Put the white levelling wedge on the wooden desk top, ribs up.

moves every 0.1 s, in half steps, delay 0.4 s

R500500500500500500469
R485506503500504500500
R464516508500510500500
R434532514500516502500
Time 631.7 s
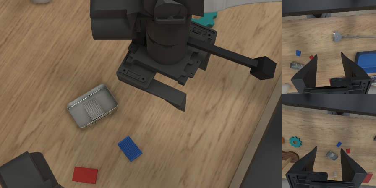C567 R517670323498600500452500412075 L483681260500600500452500412075

R410546524500524502500
R399556528500528502500
R400560526500530502500
R406564523500530502500
R409572520500530502500
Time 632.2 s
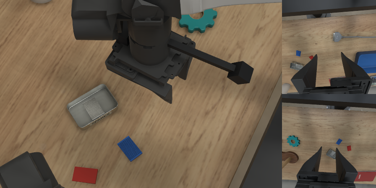C567 R508674325498600501446499416044 L483681260500600500452500412075

R419582518502530500500
R434586516500530500500
R450582515500526500500
R461574513500522500500
R474562509500518502500
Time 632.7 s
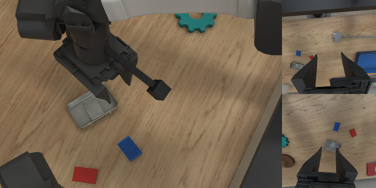C567 R484690331496600501427498432044 L483681260500600500452500412075

R487550506502514502500
R495536505502510500500
R499522506
R500512502
hold
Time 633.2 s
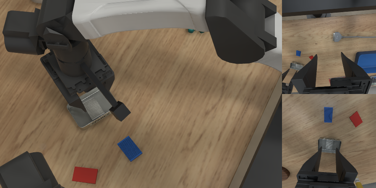C567 R474707333495600502415497447044 L483681260500600500452500412075

hold
R499522504
R497538504
R499550504500500498500
R504550503
R504544503
R501536504
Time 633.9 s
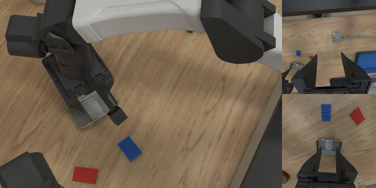C567 R473711333494600503414496449044 L483681260500600500452500412075

R501526504500500498500
R501522504
hold
hold
R503512505500500498491
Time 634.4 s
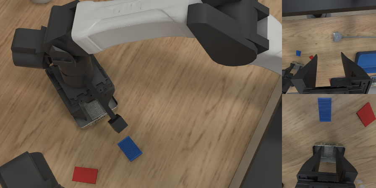C567 R473720334495600502414497449044 L483681260500600500452500412075

R503504505500500498480
R501504504
R501502504502500498493
R499488506
R499474506
R499458504
R499448504
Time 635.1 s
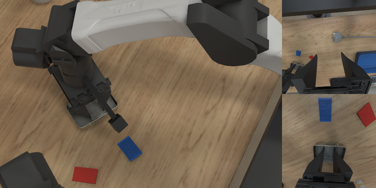C567 R474720333495600502414497449027 L483681260500600500452500412075

R496444501
R495450507
R497466506
hold
hold
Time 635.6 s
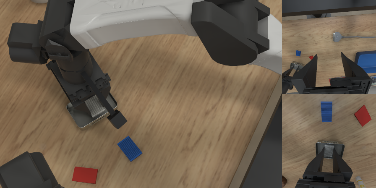C567 R474714333497600503414499449027 L483681260500600500452500412075

hold
R517486515
R540484528
R568492539
R581504546
R577522547
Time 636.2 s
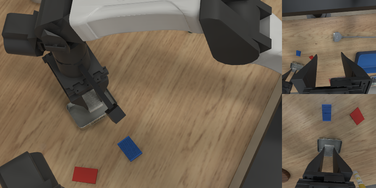C567 R474709334496600503414498449027 L483681260500600500452500412075

R562538540
R542546528
R528546515
R510540510
R503532507
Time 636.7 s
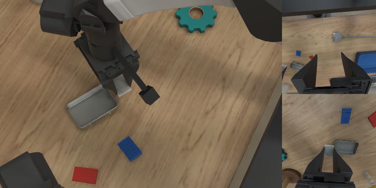C567 R489709343496600503414498449027 L483681260500600500452500412075

R499522506
R504518503
hold
R506512499
hold
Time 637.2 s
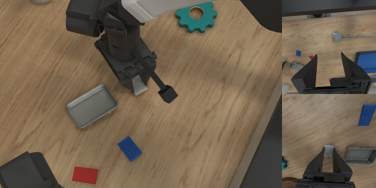C567 R495719347496600503414498449027 L483681260500600500452500412075

hold
R506506501498500498510
R506500501498500498513
R506500501
R504496503498500498510
R500476502
R498450500500500500525
R499422496
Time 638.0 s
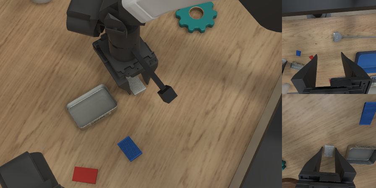C567 R495720347495600504414497449040 L483681260500600500452500412075

R503404494500500502500
R504406489
R506424487
R504456489
R501480494
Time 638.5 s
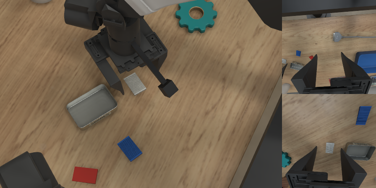C567 R495715347497600503414499449075 L483681260500600500452500412075

hold
hold
hold
hold
hold
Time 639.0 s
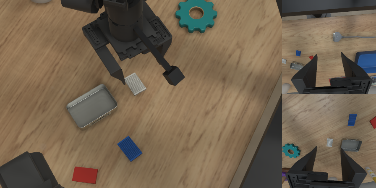C567 R497698345497600503414499449075 L483681260500600500452500412075

hold
hold
hold
hold
hold
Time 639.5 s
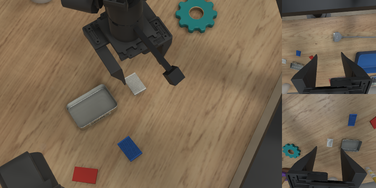C567 R497699345497600503414499449075 L483681260500600500452500412075

hold
hold
hold
hold
hold
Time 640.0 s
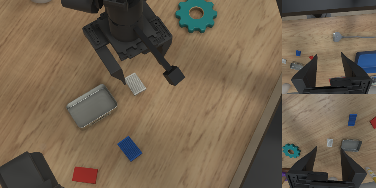C567 R497699345497600503414499449075 L483681260500600500452500412075

done
